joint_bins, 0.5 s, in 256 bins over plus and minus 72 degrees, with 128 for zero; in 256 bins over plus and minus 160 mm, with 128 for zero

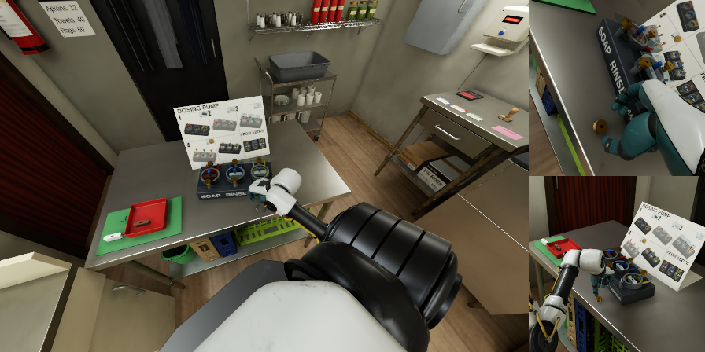R joints -17 27 129 23 -71 5, 356 -284 62, 0 -1 -100, 98 22 0, 42, tips 15 18 124, 24 76 125, 6 75 125, -10 40 66, -22 39 59. Torso joints 444. Base. Head -40 50. Camera 49 -55 683, 49 -41 -77, -64 -77 0

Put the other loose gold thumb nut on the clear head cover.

127 135 127 139 133 120 112 128 128 128 128 128 128 128 128 128 128 128 128 128 128 128 128 128 128 128 128 128
